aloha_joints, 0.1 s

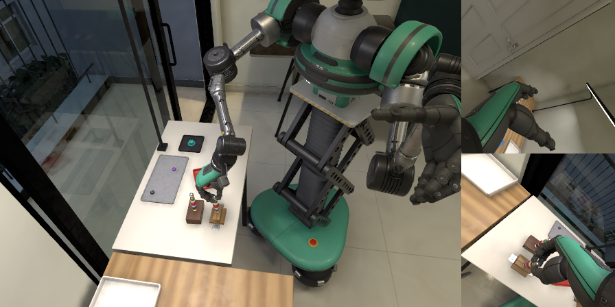R joints 74 10 -89 71 50 -89 107, 529 4 115, -16 16 -97, 71 -66 -23, 4, tips 15 38 124, 24 57 125, 6 57 125, -10 42 56, -22 42 51. L joints 44 23 24 129 15 -94 105, 477 416 612, 95 -30 6, -30 -90 31, 96, tips 15 12 123, 21 -106 124, 4 -106 125, -13 -107 122, -28 -104 102. Torso joints 349. Camera 821 504 912, -41 -56 -72, -78 62 -4
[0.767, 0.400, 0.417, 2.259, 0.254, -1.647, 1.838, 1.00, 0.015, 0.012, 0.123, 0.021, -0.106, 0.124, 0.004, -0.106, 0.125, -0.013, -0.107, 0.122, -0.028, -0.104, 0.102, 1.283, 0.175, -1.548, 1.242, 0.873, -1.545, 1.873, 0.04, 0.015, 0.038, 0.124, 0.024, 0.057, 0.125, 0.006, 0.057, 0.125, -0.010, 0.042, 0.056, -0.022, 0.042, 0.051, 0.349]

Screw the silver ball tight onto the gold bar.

[0.766, 0.399, 0.418, 2.260, 0.254, -1.646, 1.838, 1.00, 0.015, 0.012, 0.123, 0.021, -0.106, 0.124, 0.004, -0.106, 0.125, -0.013, -0.107, 0.122, -0.028, -0.104, 0.102, 1.269, 0.053, -1.500, 1.049, 0.936, -1.709, 2.261, 0.00, 0.017, 0.046, 0.122, 0.023, 0.052, 0.123, 0.006, 0.052, 0.123, -0.011, 0.043, 0.056, -0.022, 0.042, 0.051, 0.349]
